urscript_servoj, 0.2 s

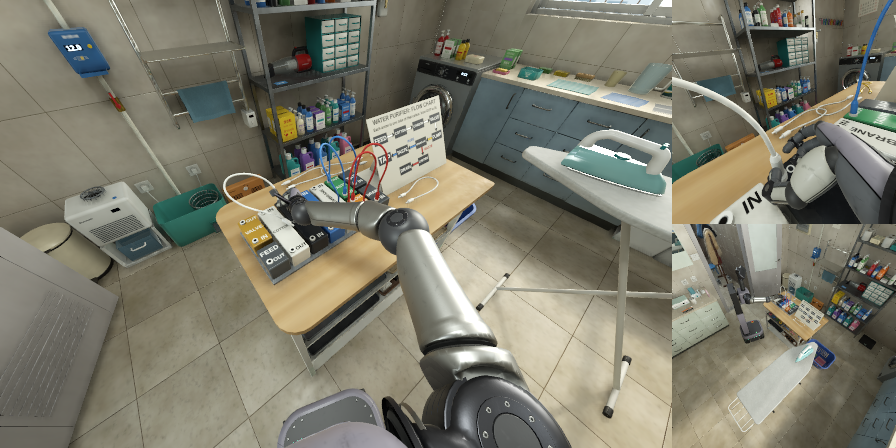R joints 88 19 64 61 21 29 -16, 741 -21 855, 55 64 -54, 76 -65 0, 14, tips 14 21 91, 14 58 92, 6 37 62, -8 34 55. Torso joints 703. Base. Head -18 48. Camera 127 -25 1375, 64 -21 -74, -31 -95 0
servoj([1.5393, 0.3352, 1.1098, 1.0704, 0.3617, 0.5080, -0.2788])
rq_move(210)
set_thumb([0.014, 0.021, 0.091])
set_index([0.014, 0.058, 0.092])
set_middle([0.006, 0.037, 0.062])
set_ring([-0.008, 0.034, 0.055])
set_torso([0.703])
set_base([0.000, 0.000, 0.0000])
set_head([-0.3138, 0.8363])

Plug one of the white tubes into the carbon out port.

servoj([1.5356, 0.3108, 1.1047, 1.0358, 0.3818, 0.4987, -0.2896])
rq_move(209)
set_thumb([0.015, 0.021, 0.091])
set_base([0.000, 0.000, 0.0002])
set_head([-0.3161, 0.8363])
